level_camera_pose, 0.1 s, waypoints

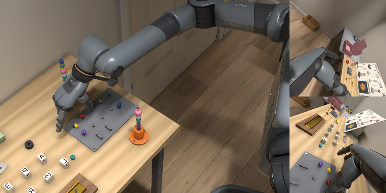R -211 1040 780, -2 100 5, -77 1 -63, 71, tips 17 -12 122, 29 106 123, 6 44 75, -13 40 66. L 48 756 215, -85 27 46, 34 -39 86, 96, tips 17 13 122, 29 -106 123, 6 -107 125, -18 -107 121. Base. Camera 1099, 0 77 63, 100 0 0
R447760445498600505423501437071t500500500i500500500m500500500r500500500 L512689304415527546534461586096t500500500i500500500m500500500r500500500 B500500500

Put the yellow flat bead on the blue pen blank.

R447760445496600504428500431046t500519501i499486501m500500499 B501500500
